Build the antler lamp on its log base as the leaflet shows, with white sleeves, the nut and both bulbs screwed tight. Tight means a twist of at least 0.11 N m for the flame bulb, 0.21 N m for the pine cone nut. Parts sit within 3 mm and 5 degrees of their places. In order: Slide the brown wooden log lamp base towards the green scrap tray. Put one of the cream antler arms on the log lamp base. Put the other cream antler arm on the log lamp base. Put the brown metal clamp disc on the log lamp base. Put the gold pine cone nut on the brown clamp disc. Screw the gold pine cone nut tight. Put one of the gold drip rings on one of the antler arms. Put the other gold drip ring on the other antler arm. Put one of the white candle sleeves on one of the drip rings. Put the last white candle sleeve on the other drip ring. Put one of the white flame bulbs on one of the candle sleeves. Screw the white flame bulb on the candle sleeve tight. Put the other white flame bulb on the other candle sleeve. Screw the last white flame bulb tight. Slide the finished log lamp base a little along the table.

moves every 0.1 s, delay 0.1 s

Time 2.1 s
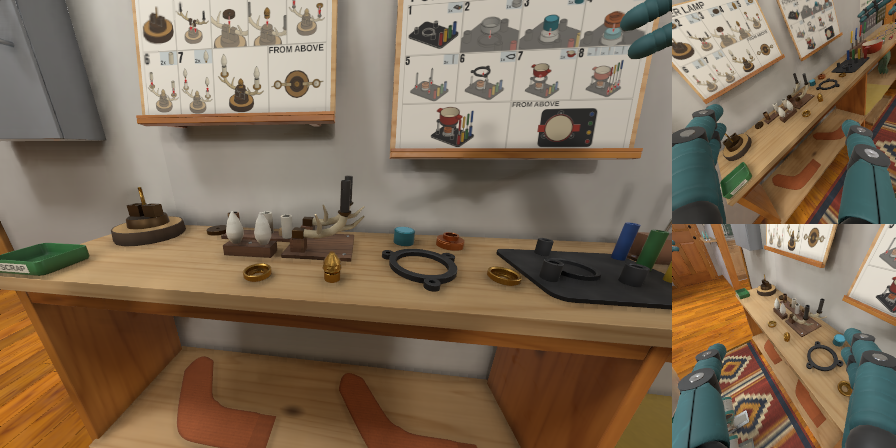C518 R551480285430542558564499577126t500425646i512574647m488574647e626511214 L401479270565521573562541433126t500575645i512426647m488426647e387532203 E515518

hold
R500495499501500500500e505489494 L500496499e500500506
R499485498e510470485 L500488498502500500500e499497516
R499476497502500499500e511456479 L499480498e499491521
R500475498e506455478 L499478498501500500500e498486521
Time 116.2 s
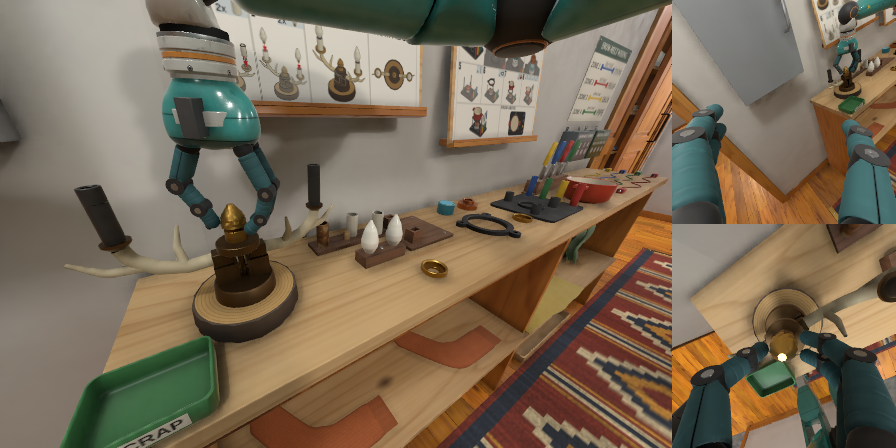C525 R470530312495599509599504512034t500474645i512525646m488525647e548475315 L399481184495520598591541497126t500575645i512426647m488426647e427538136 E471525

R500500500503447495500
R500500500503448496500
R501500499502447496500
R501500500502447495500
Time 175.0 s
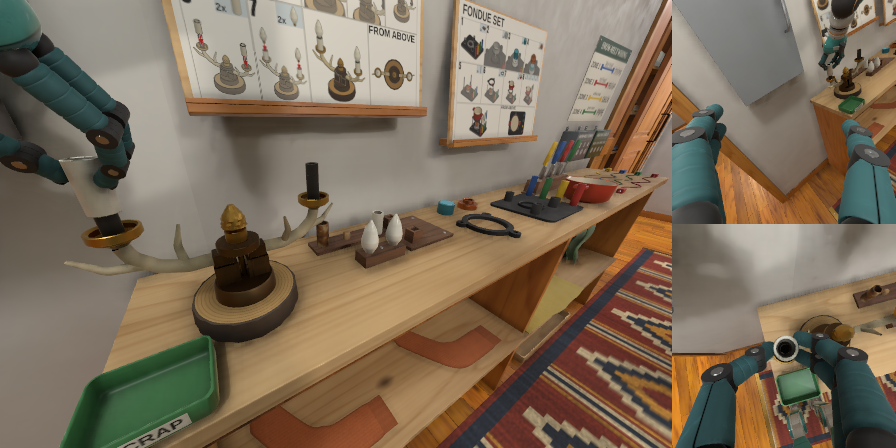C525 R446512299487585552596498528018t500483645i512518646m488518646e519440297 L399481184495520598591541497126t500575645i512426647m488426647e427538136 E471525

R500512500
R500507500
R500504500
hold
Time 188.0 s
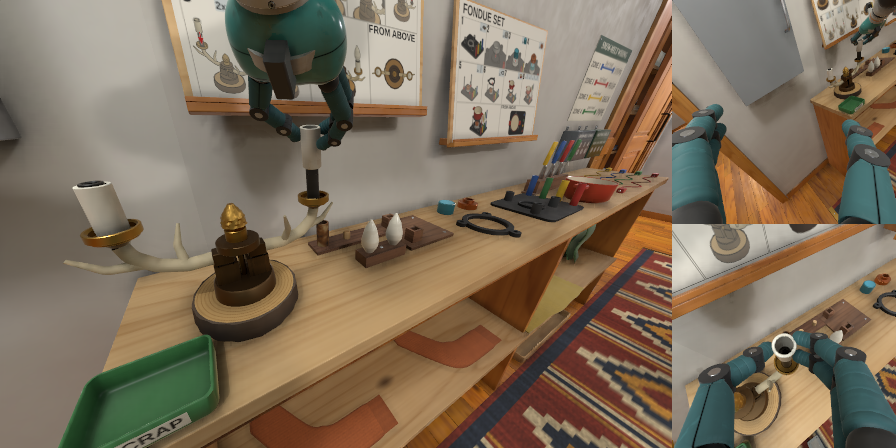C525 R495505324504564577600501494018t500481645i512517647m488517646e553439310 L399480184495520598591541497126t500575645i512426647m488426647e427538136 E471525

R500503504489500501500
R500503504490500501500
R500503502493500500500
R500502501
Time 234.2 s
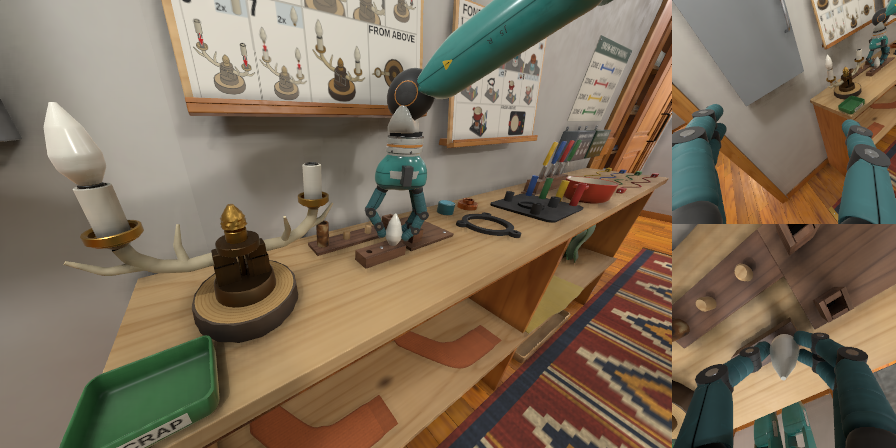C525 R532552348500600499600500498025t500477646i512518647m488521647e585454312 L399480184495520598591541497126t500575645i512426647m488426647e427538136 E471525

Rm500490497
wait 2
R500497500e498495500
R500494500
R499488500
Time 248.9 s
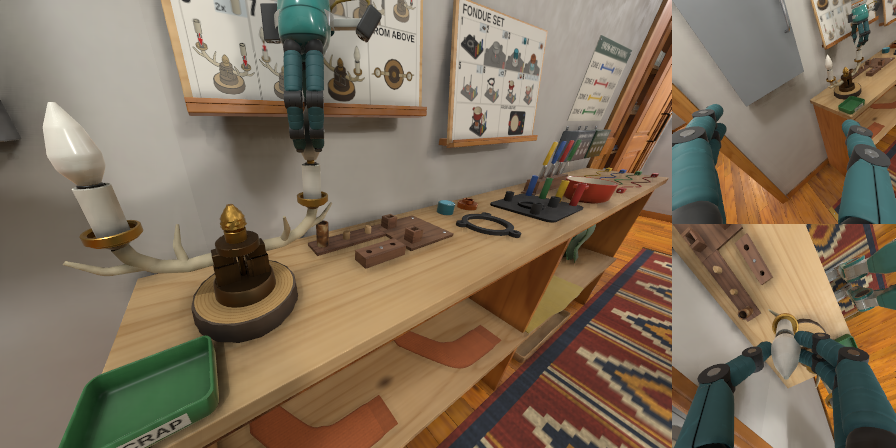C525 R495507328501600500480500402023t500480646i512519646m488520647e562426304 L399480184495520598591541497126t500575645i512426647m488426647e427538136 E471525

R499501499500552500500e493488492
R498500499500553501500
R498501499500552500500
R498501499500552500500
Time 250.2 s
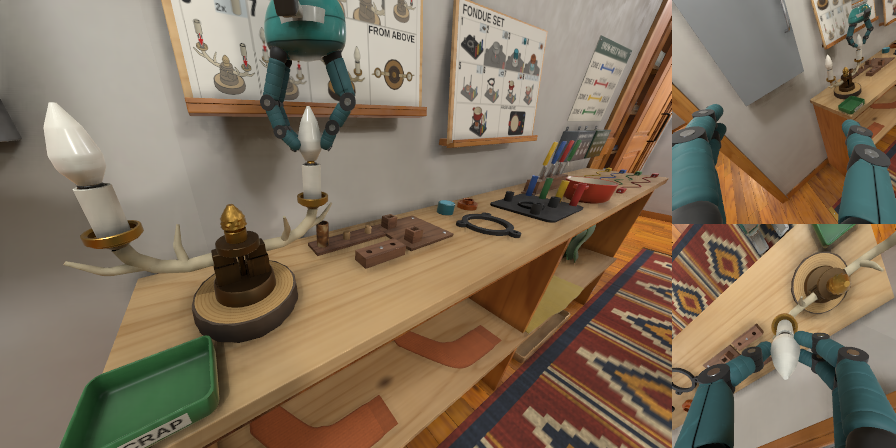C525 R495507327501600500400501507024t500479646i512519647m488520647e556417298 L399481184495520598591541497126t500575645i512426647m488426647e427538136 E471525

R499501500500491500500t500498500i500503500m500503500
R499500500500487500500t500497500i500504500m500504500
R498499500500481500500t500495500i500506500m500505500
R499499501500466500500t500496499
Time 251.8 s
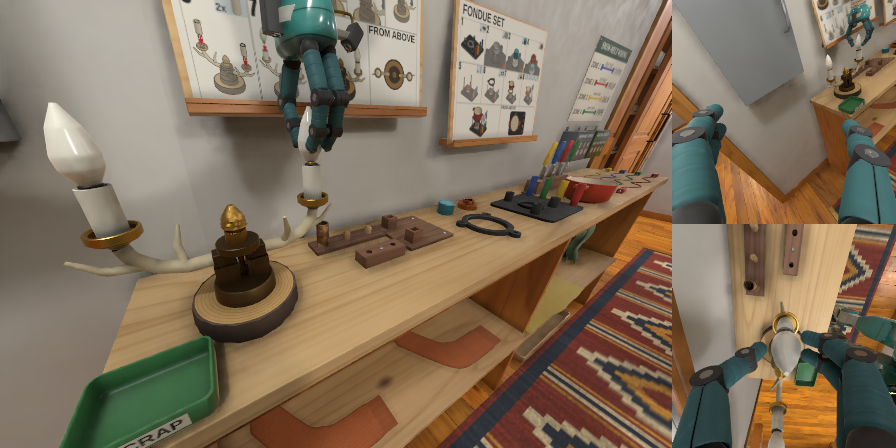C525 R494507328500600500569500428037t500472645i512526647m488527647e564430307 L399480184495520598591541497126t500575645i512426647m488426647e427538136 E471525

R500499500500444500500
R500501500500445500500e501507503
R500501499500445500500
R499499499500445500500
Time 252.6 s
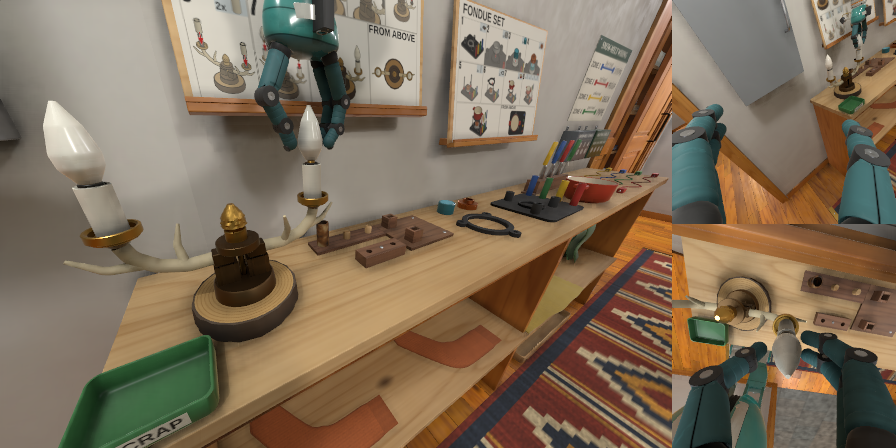C525 R494507327501600500566500575037t500472645i512526647m488527647e566438310 L399480184495520598591541496126t500575645i512426647m488426647e427538136 E471525

R501501500500444500500
R501500500500445500500
R501500500500445500500e502504501
R500500500500445500500
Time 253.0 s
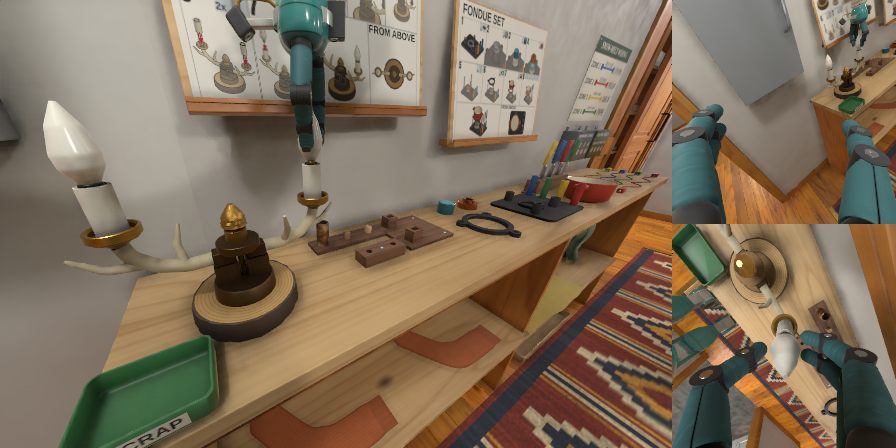C525 R494507327500600500480500598037t500472645i512526647m488527647e567442312 L399480184495520598591541497126t500575645i512426647m488426647e427538136 E471525

R500500500500445500500
R501501500500445500500
R501500501500449500500e501505502
R500500501500467500500
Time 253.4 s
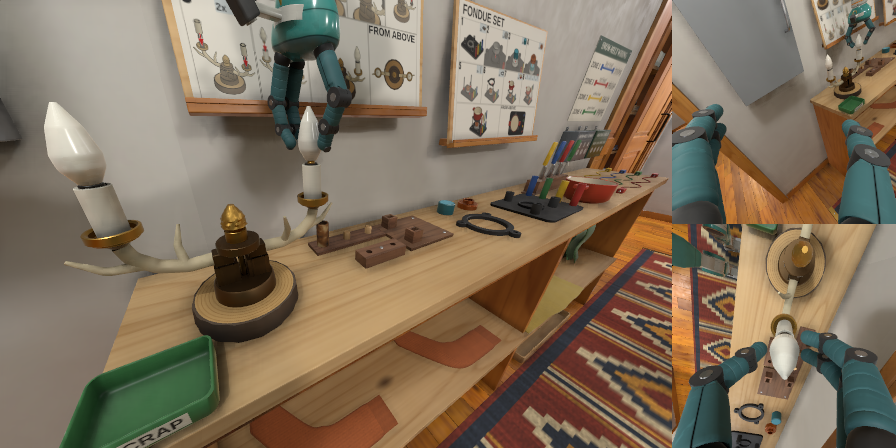C525 R494507327500600500420500560037t500472645i512526647m488527647e568444313 L399481184495520598591541496126t500575645i512426647m488426647e427538136 E471525

hold
R500499500
hold
Rt500504500i500496500m500495499
R501500500500501500500t500505500i500495500m500494499
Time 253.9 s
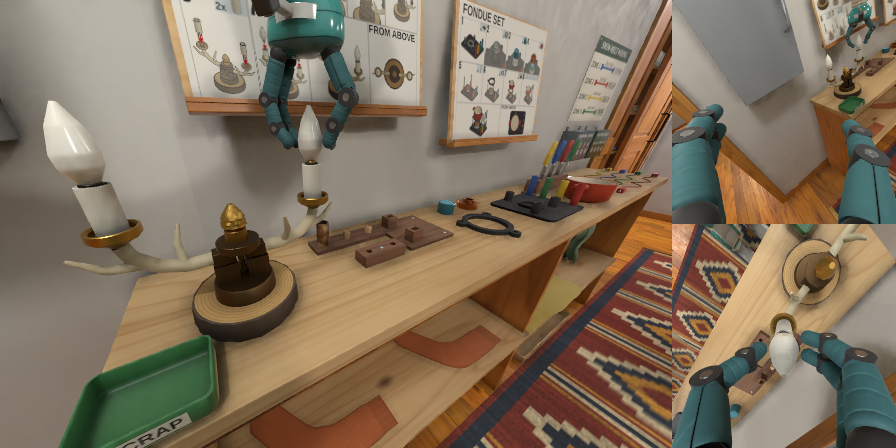C525 R494506327500600500406500535037t500472645i512526647m488526647e568445313 L399480184495520598591541497126t500575645i512426647m488426647e427538136 E471525

R502500499500503500500t500505500i500495500m500494500
R501500499500507500500t500505500i500495500m500495500
R500500500500514500500t500505500i500495500m500501500
R500500500500529500500t500501500i500499500m500498500
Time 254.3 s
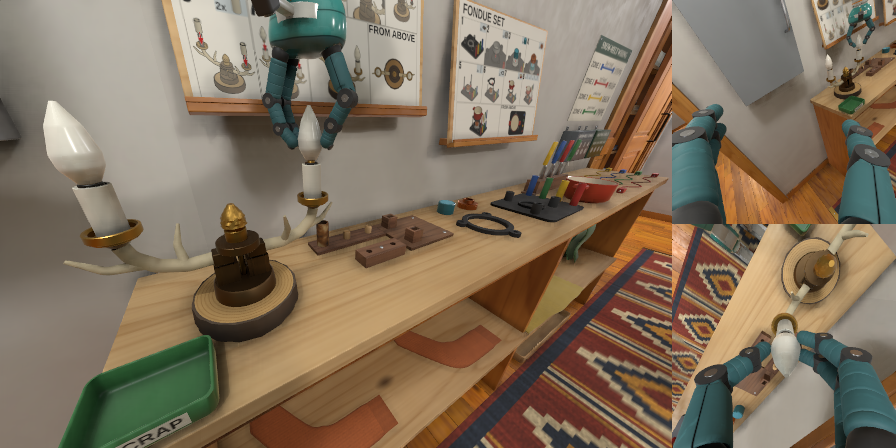C525 R495506327500600500408500540027t500478645i512522647m488522647e568444313 L399480184495520598591541497126t500575645i512426647m488426647e427538136 E471525

R500500500500544500500t500505498i500497498m500495498
R500501500500551500500t500508497i500494498m500491498e498492497
R500501500500553500500i500493498
R500500500500553500500t500509497i500493498m500492498
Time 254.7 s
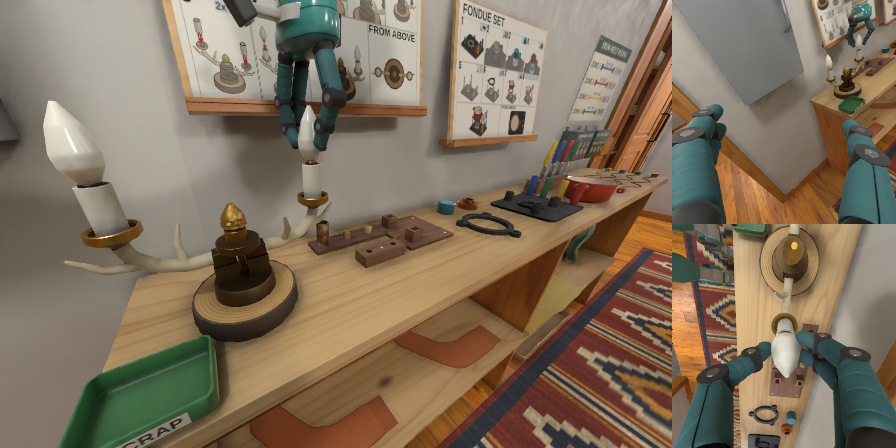C525 R495507327500600500444500583024t500479645i512520646m488521647e568443312 L399480184495520598591541497126t500575645i512426647m488426647e427538136 E471525

R500500500499552500500t500510496i500492497m500492497
R500500500500553500500t500511496m500491497e498493498
R500500500500553500500
R500500500500552500500e498491497
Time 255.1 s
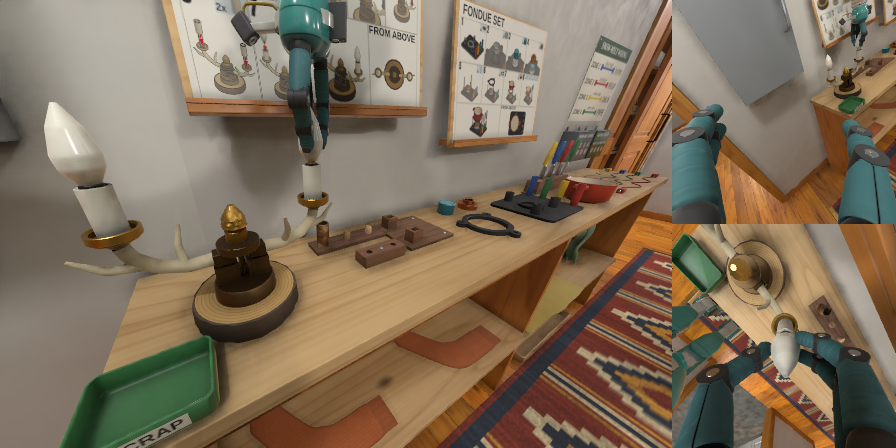C525 R494507327500600500520500598023t500479645i512520646m488520646e567440311 L399481184495520598591541496126t500575645i512426647m488426647e427538136 E471525

R500500500500553500500
R500500500500553500500
R500500500500553500500
R500500500500552500500e497491496
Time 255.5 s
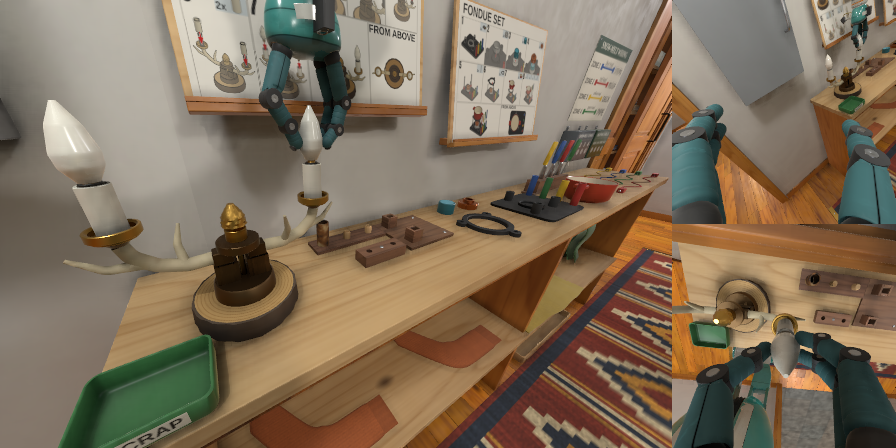C525 R494507327500600500583500555023t500479645i512520646m488520646e566437310 L399480184495520598591541497126t500575645i512426647m488426647e427537136 E471525

R500500500500553500500
R500500500500553500500
R500500500500552500500
R500500500500552500500e496490495
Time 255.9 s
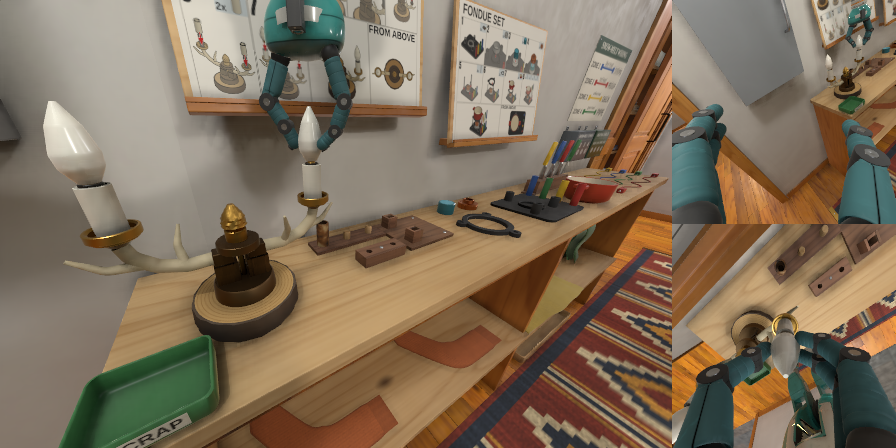C525 R494507327500600500598500480023t500479645i512520646m488520646e565434309 L399480184495520598591541497126t500575645i512426647m488426647e427538136 E471525

R500500500500552500500
R500500500500553500500
R500500500500553500500
R500500500500552500500e496489494
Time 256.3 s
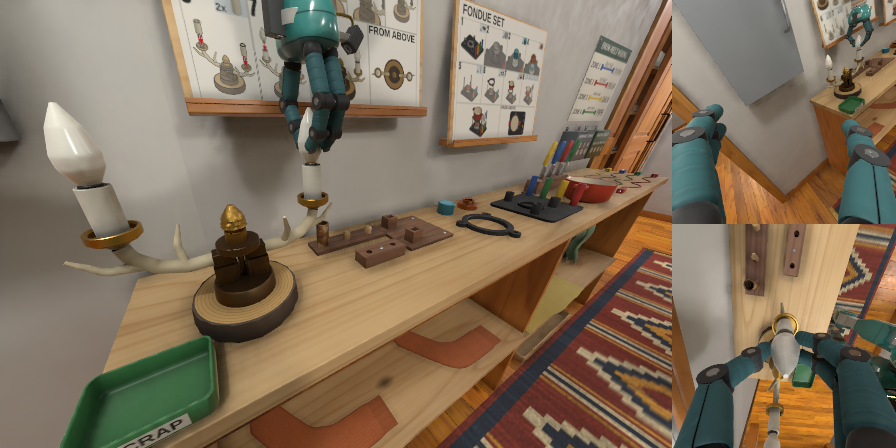C525 R494507328500600500556500417023t500479645i512520646m488520646e564430307 L399481184495520598591541497126t500575645i512426647m488426647e427538136 E471525

R500500499500552500500
R500500499500552500500
R500501499500553500500
R500501499500553500500
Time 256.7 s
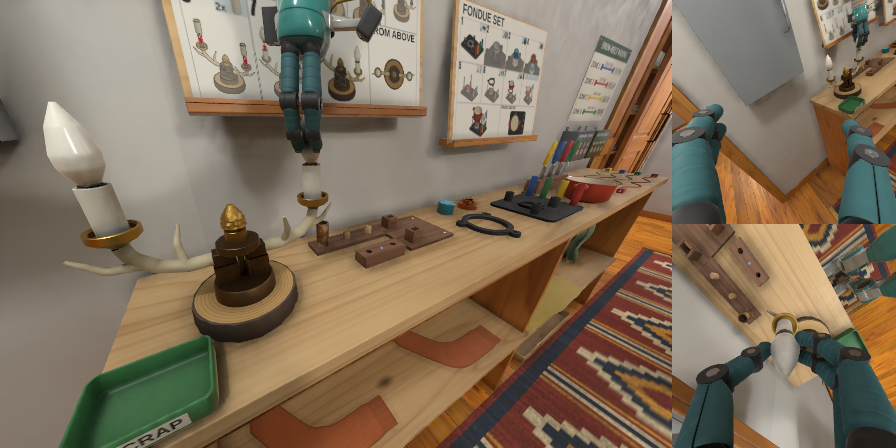C525 R495507328500600501471501404023t500479645i512520646m488520646e562425304 L399480184495520598591541497126t500575645i512426647m488426647e427538136 E471525

R500500499499552500500e493488492
R500501499499552500500
R500501499500553500500
R500501499500553500500
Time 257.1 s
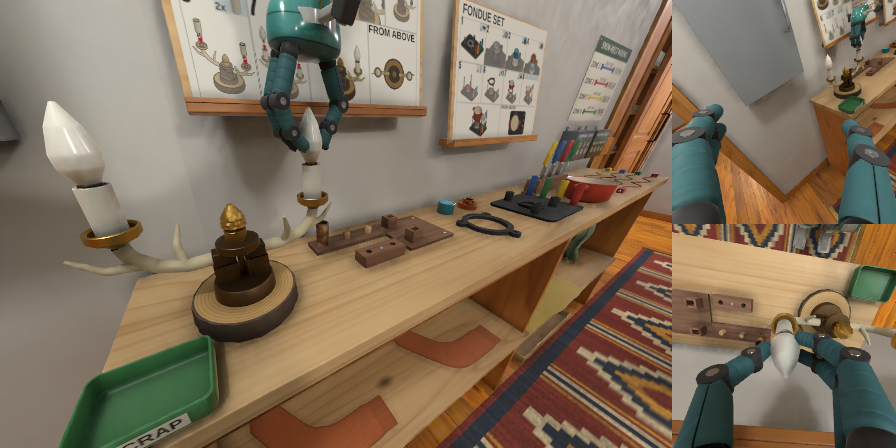C525 R495507328500600500417500444023t500479645i512519646m488519646e559421301 L399480184495520598591541497126t500575645i512426647m488426647e427538136 E471525

R499501499500549500500
R499500499500531500500
hold
hold
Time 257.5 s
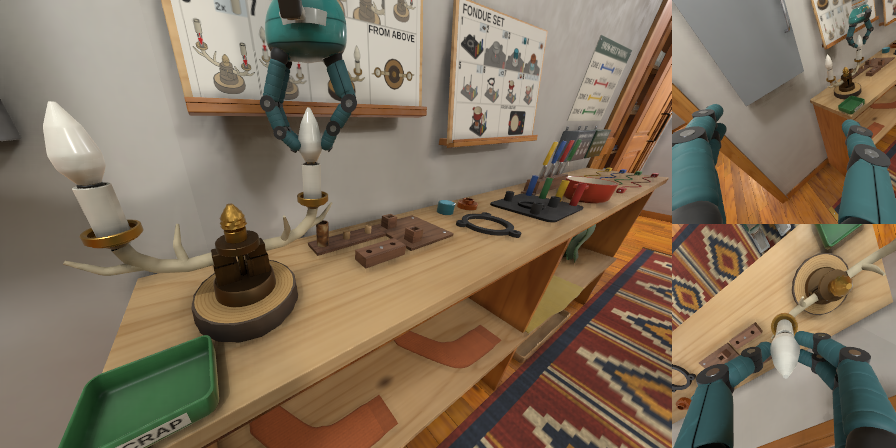C525 R495507327500600500400500507023t500479645i512519646m488519646e556417298 L399480184495520598591541497126t500575645i512426647m488426647e427538136 E471525

hold
Rt500506498i500497499m500496499
R499501499500498500500t500499500i500499500m500499500
R499501500500495500500t500499500i500502500m500502500
R500500500500491500500t500498500i500503500m500503500
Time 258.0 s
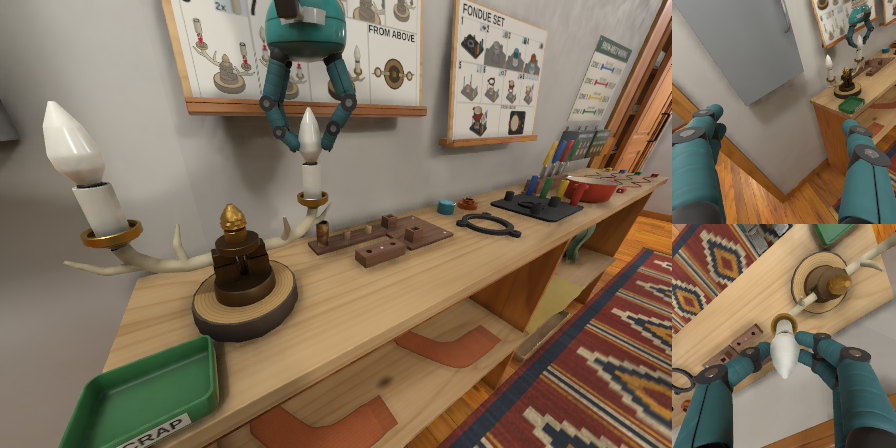C525 R495507327500600501400500506025t500477645i512520646m488520646e556417298 L399480184495520598591541497126t500575645i512426647m488426647e427538136 E471525

R500500500500486500500t500497500i500504500m500504500
R499499500500480500500m500504500
R499500501500467500500t500498500i500502500
R500500501500454500500
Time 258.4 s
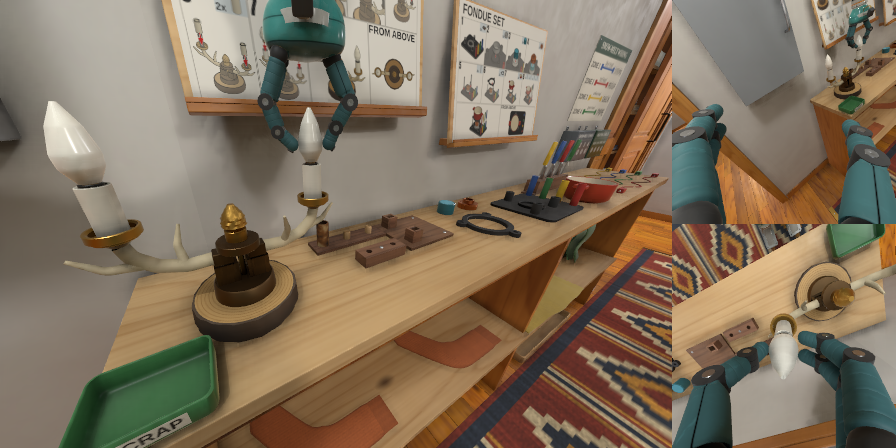C525 R495507327500600500402500481032t500474645i512523646m488524646e557419299 L399480184495520598591541497126t500575645i512426647m488426647e427538136 E471525

R500500501500448500500
R500500500500447500500i500501500m500501500
R500500500500447500500t500499500i500502500e505509506
R499500501500446500500
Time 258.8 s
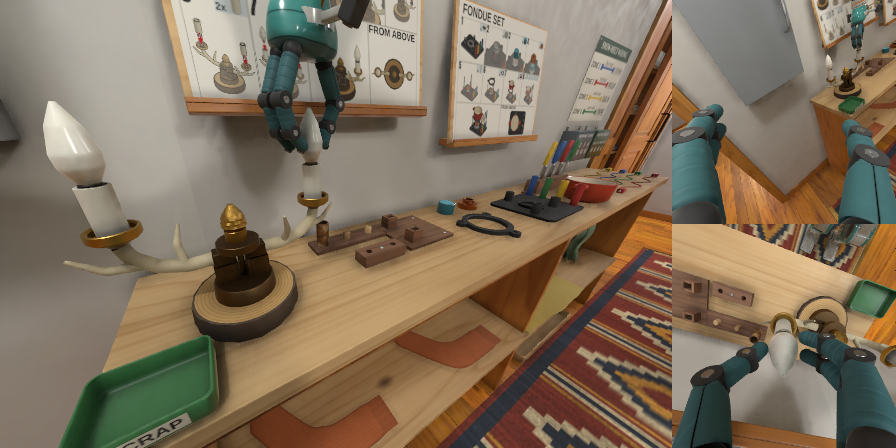C525 R494507328500600500443500418034t500474645i512524646m488525646e561424303 L399480184495520598591541497126t500575645i512426647m488426647e427538136 E471525

R499500501500446500500
R500501500500446500500i500501501
R500500500500447500500
R500500500500447500500e503507504
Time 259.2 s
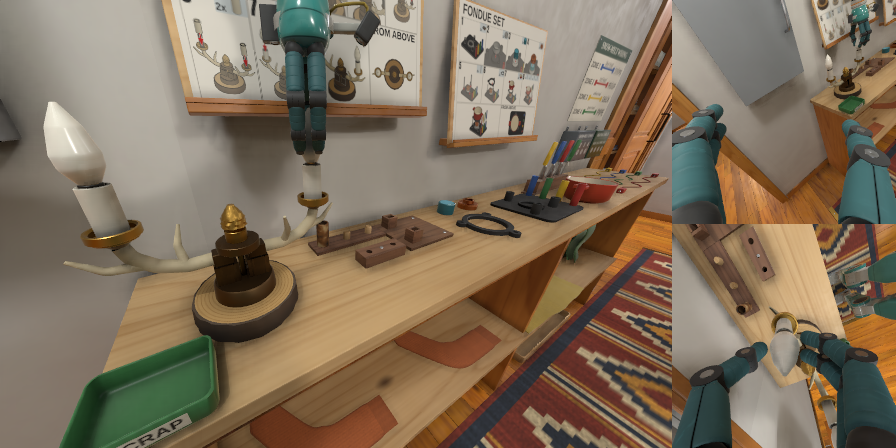C525 R494507328500600500519500402036t500473645i512526646m488526646e563428306 L399480184495520598591541497126t500575645i512426647m488426647e427538136 E471525

R499500500500447500500
R499500499500446500500
R500500499500446500500
R500500500500447500500e503507503
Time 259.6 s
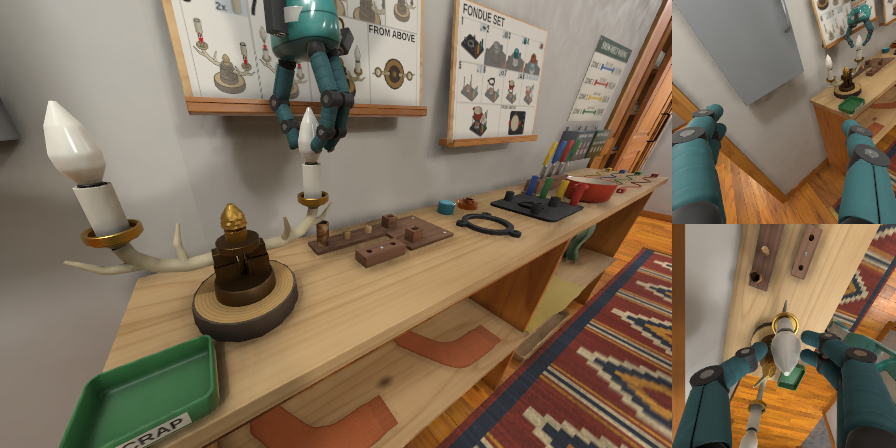C525 R494507327500600500584500445036t500473645i512526647m488526646e564432308 L399480184495520598591541497126t500575645i512426647m488426647e427538136 E471525

R500500500500447500500
R500500499500447500500
R501501499500446500500
R500500500500446501500e503506503
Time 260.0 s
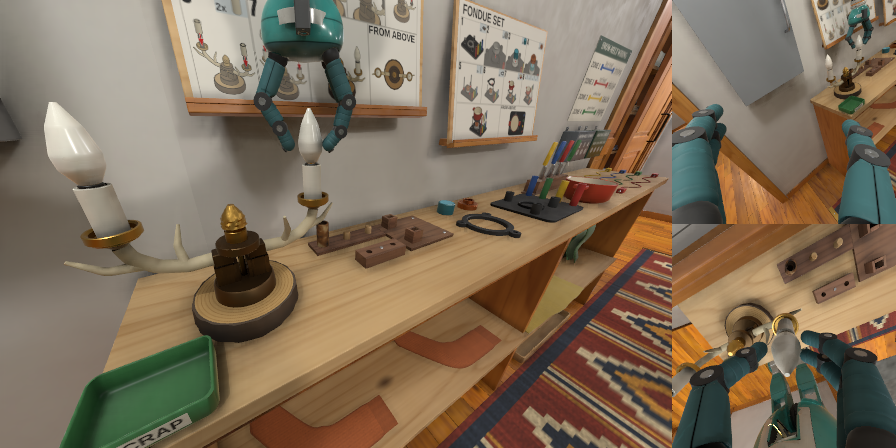C525 R494507327501600500598499521036t500473645i512526647m488526646e565436309 L399481184495520598591541497126t500575645i512426647m488426647e427538136 E471525

R500500500500447500500
R500500499500450500500
R500500499500468500500
hold
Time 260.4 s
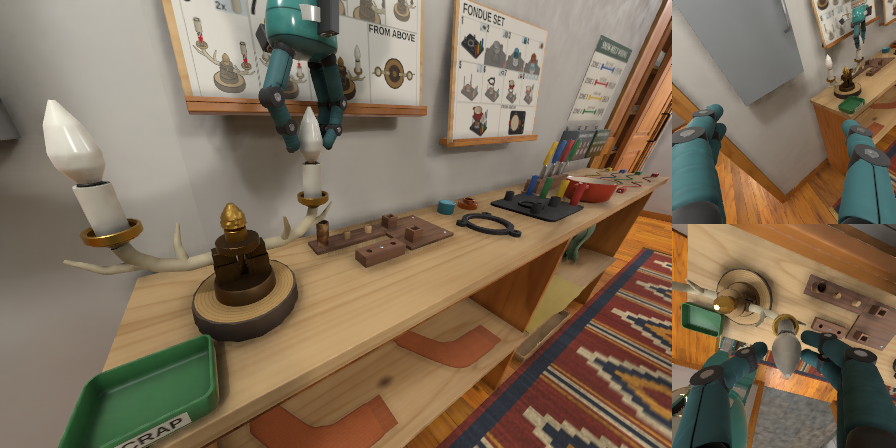C525 R494507327500600500555500583036t500473645i512526647m488526646e566439311 L399480184495520598591541497126t500575645i512426647m488426647e427537136 E471525

R500500500
R500500500500500500500
hold
Rt500504500i500495500m500496500
R500500501500501500500t500505500i500494500m500495500
R500500502500503500500t500505500i500494500
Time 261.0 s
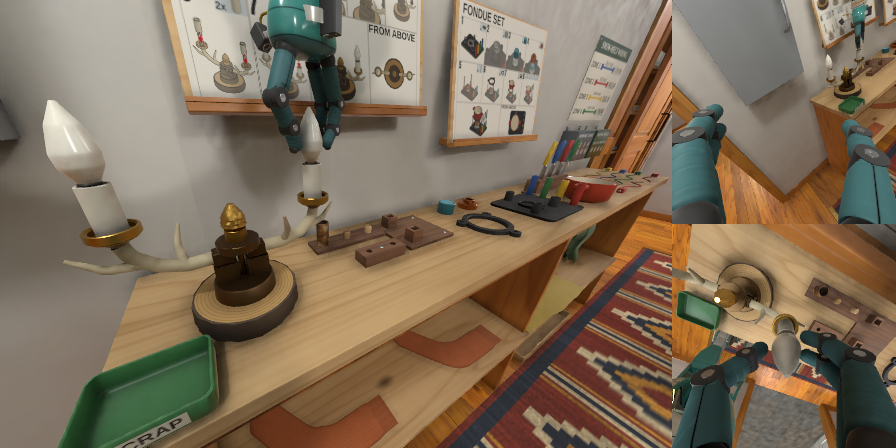C525 R494507327500600500554499584032t500475645i512524647m488524646e566439311 L399480184495520598591541497126t500575645i512426647m488426647e427537136 E471525

R500500501500508500500t500505500i500494500m500495500
R500500500500514500500t500500501i500494500m500495500
R500500500500527500500t500499500i500497500m500499500e499494497
R499500500500540500500t500507497i500495498m500495498
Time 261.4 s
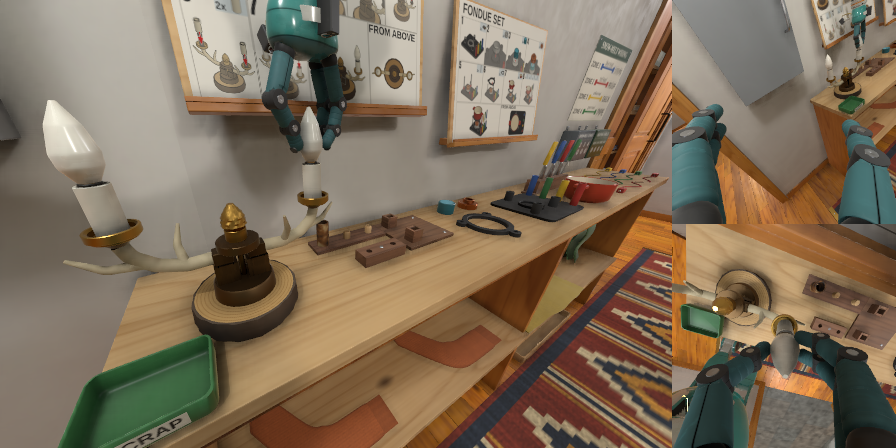C525 R494507327500600500568499574026t500477646i512519647m488521647e566439311 L399480184495520598591541497126t500575645i512426647m488426647e427537136 E471525

R499500500500546500500t500516494i500491496m500491496
R499501500500548500500m500490497
R500500500500548500500t500513496i500490497m500490497e498492497
R500500500500548500500t500514495i500489496m500488496
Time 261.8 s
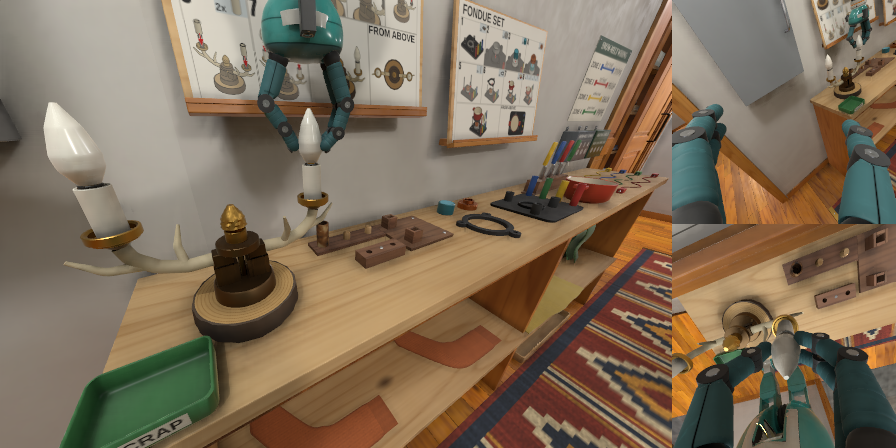C525 R494508328501600500599499514023t500479645i512519647m488521646e565437310 L399481184495520598591541496126t500575645i512426647m488426647e427538136 E471525

R500500500500548500500i500488496
R499499500500548500500t500515495i500487496m500487496e498491496
R499500500500548500500t500517493i500486495m500486495
R499500500500548500500
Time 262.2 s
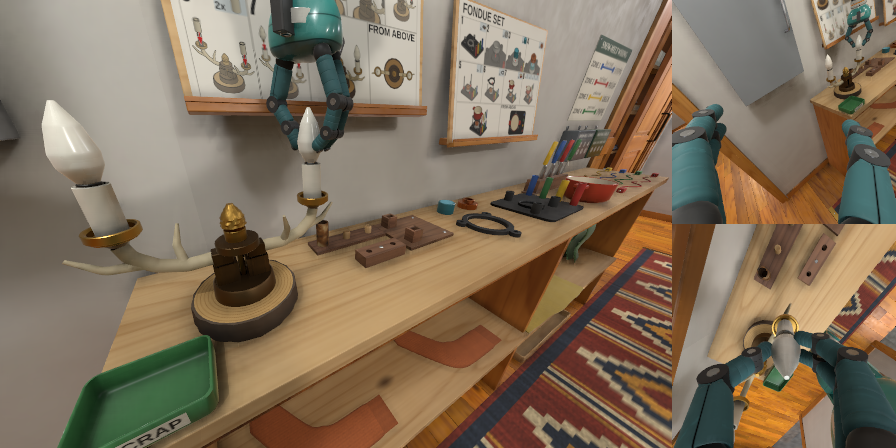C525 R494507328501600500584499446023t500480645i512519647m488521646e564433308 L399480184495520598591541497126t500575645i512426647m488426647e426537136 E471525

R499499500500547500500
R499499500500545500500e497490494
R499500499501537501500
R499500499501528500500
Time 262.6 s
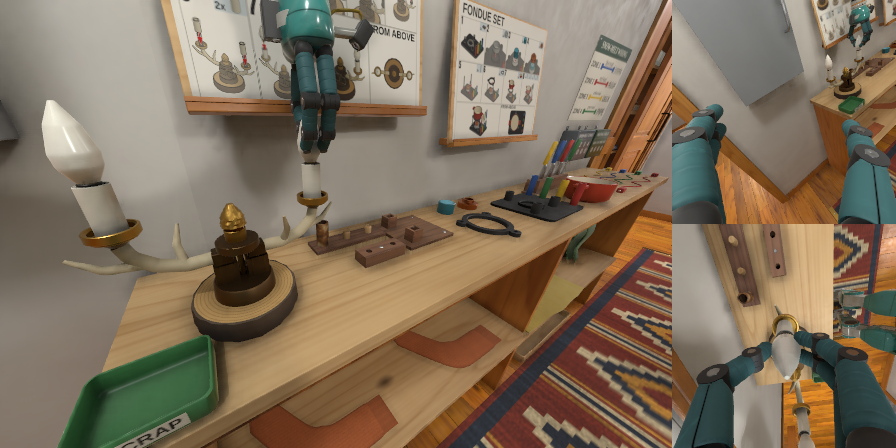C525 R495507328501600500531500405022t500480645i512519647m488521646e563430307 L399480184495520598591541497126t500575645i512426647m488426647e426538136 E471525

R499500500500522500500
R498500500500521500500
R498500500500521500500
R499500500500522501500
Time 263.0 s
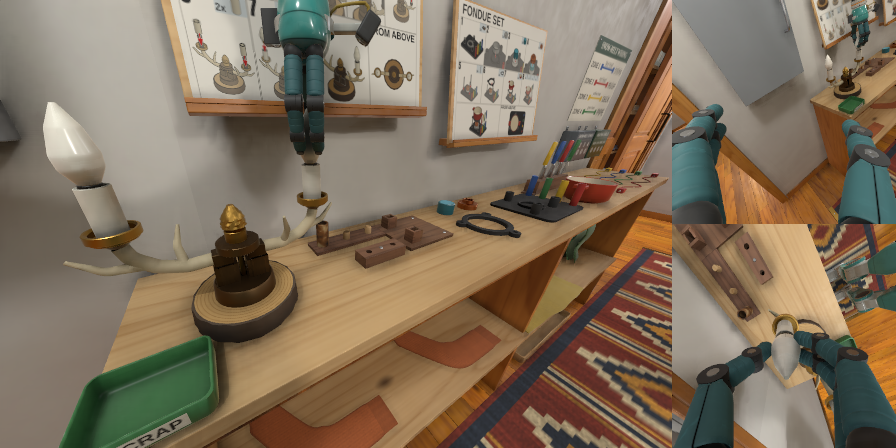C525 R495508328501600500497500400022t500480645i512519646m488520646e562428305 L399480184495520598591541497126t500575645i512426647m488426647e427538136 E471525

R499500500500522501500
R498500500500520500500
R499500500500492500500
hold
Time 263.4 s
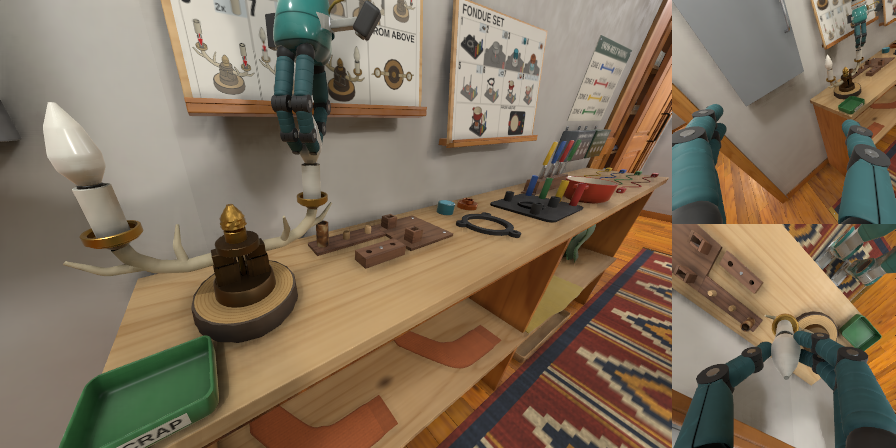C525 R495508328501600500471500404022t500480645i512518646m488520646e562426305 L399480184495520598591541497126t500575645i512426647m488426647e426538136 E471525

hold
hold
hold
R499500500500503500500
R499500500500508500500
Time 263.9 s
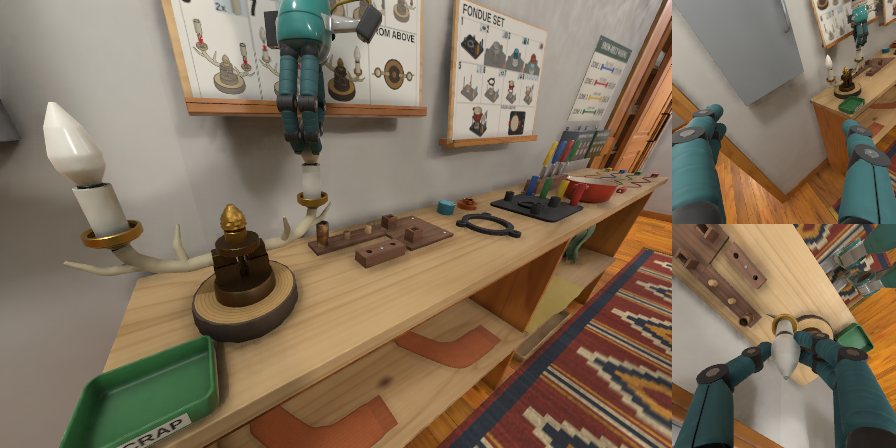C525 R495508328500600500482500402022t500480645i512518646m488520646e563427305 L399480184495520598591541497126t500575645i512426647m488426647e427538136 E471525

R500500500500510500500
R500500500500509500500
R499500500500505500500
R499500500500502500500
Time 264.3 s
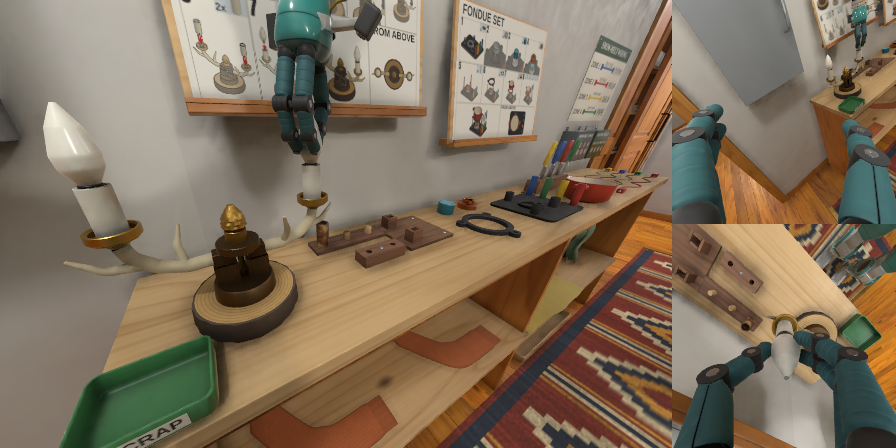C525 R495508328500600500469500405022t500480645i512518646m488520646e562427305 L399480184495520598591541497126t500575645i512426647m488426647e427538136 E471525

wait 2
Rt500509497i500493498m500493498
Rt500499500i500499500m500499500
Rt500499500i500502500m500501500
Rt500498500i500503500m500503500
Rt500497500i500504500m500504500
R500500500t500492500i500510500m500508500
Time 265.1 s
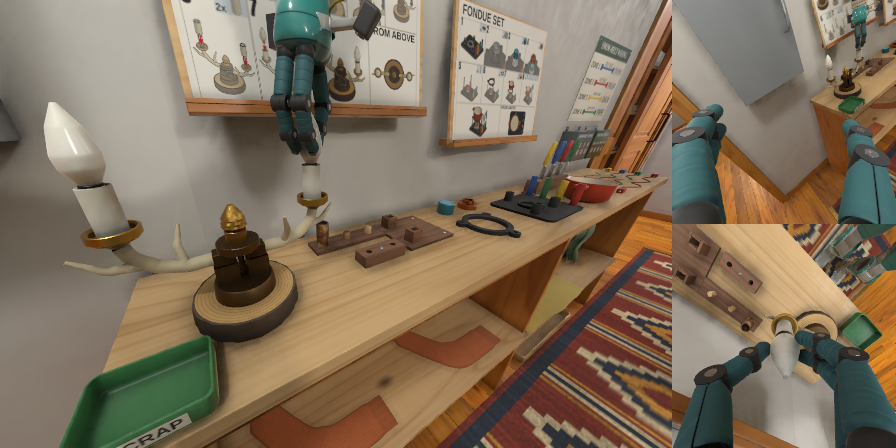C525 R495508328500600500469500405028t500477645i512521647m488522646e562427305 L399480184495520598591541497126t500575645i512426647m488426647e427538136 E471525

Rt500492500i500511500m500507500
Ri500508500
Ri500503500m500503500
hold
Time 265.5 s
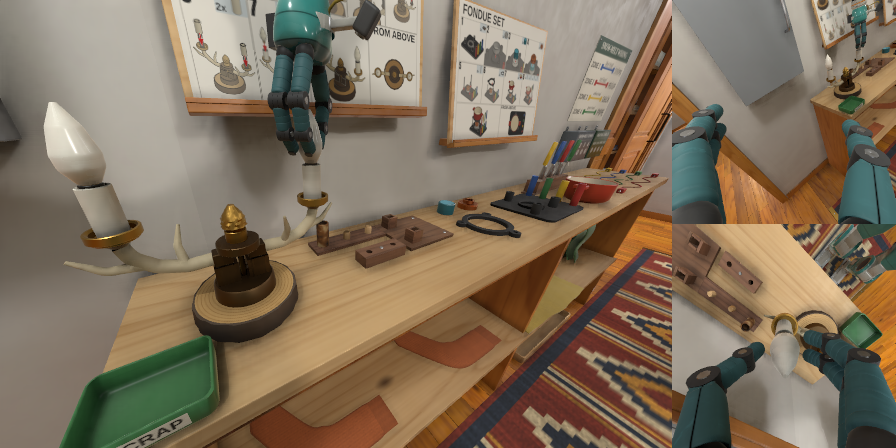C525 R495508328500600500469500405044t500469645i512531647m488529646e562427305 L399480184495520598591541497126t500575645i512426647m488426647e427538136 E471525

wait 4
R500497500
R500494500
R500491500500499500500
R499488500500496499500
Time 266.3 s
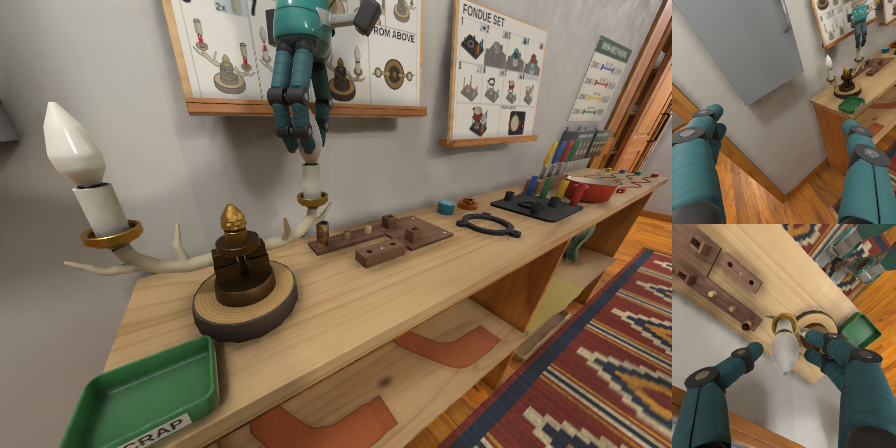C525 R495506328500600500469500405045t500468645i512531647m488531646e562426305 L399480184495520598591541497126t500575645i512426647m488426647e427538136 E471525

R494483499501484497500
R489482496501472496500
R487488494501469495500e483497497
R487495493501470495500e482498497
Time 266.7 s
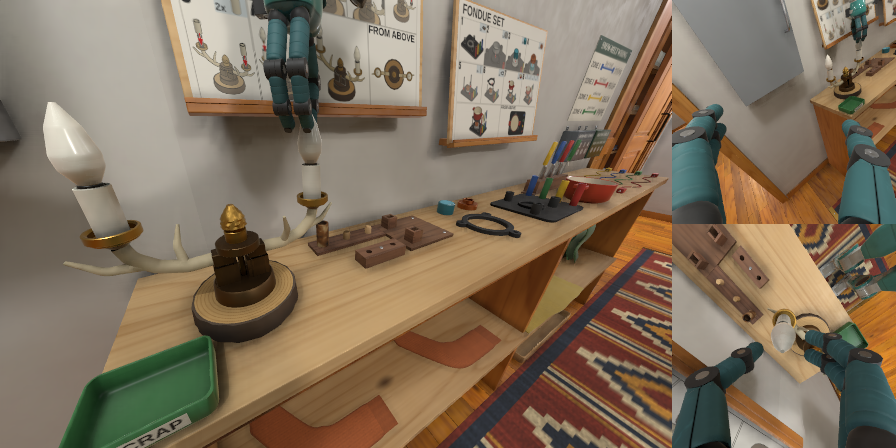C525 R492499327504600502497502400045t500468645i512531647m488531646e558425303 L399480184495520598591541497126t500575645i512426647m488426647e427538136 E471525

R489502491502471495500
R491507489502471496500
R494512488502472495500
R497515487502472495500
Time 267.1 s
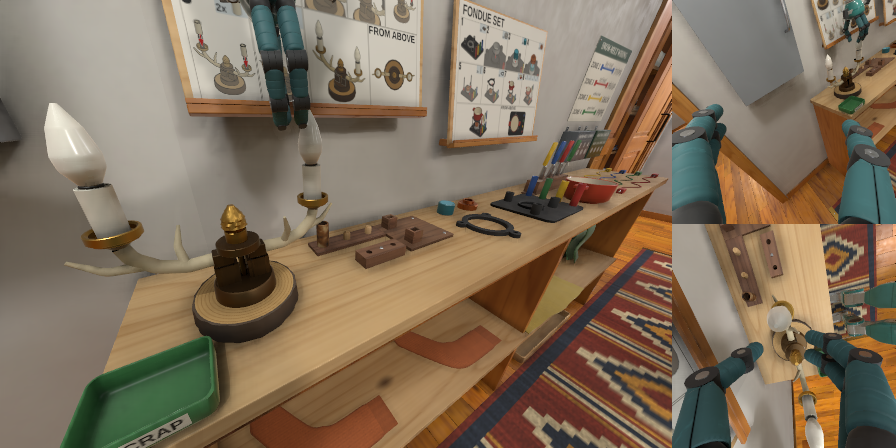C525 R487501323510599507540503408045t500468645i512531647m488531646e552425303 L399481184495520598591541497126t500575645i512426647m488426647e427538136 E471525

R501518486503472496500
R504520487504472496500
R506523487504472496500
R506525487504472497500e501503502
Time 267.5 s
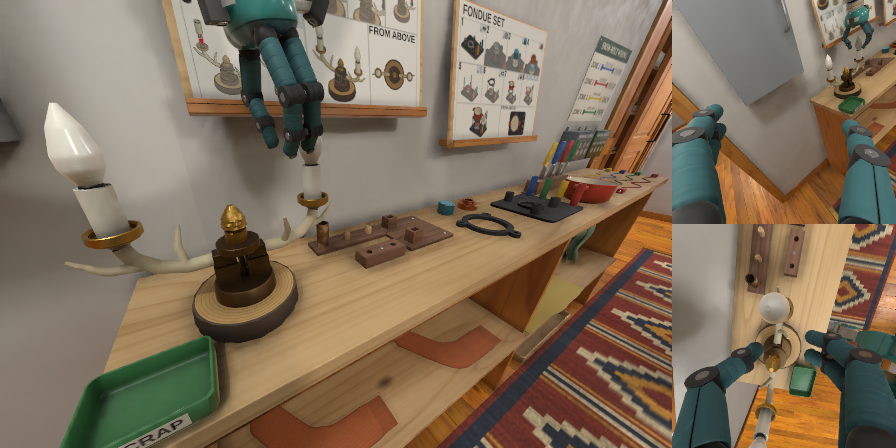C525 R488509318512598517574503433045t500468645i512531647m488531646e552427304 L399481184495520598591541497126t500575645i512426647m488426647e427538136 E471525

R507525487504472497500e502502502
R506524488505472497500e502503502
R506525489505472498500e501505503
R504524489505472499500
